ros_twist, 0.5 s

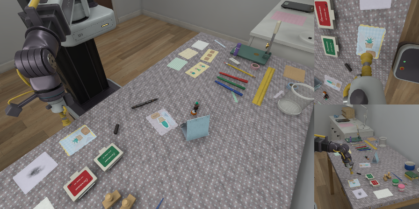R 540 -354 83, 24 -17 -96, -94 -30 -18, 40. Camera 933 -381 490, -42 50 -76, 77 64 0

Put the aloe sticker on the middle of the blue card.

twist: {linear: {x: -0.048, y: 0.036, z: 0.074}, angular: {x: 0.00, y: 0.02, z: 0.00}}
gripper: {position: 0.040}
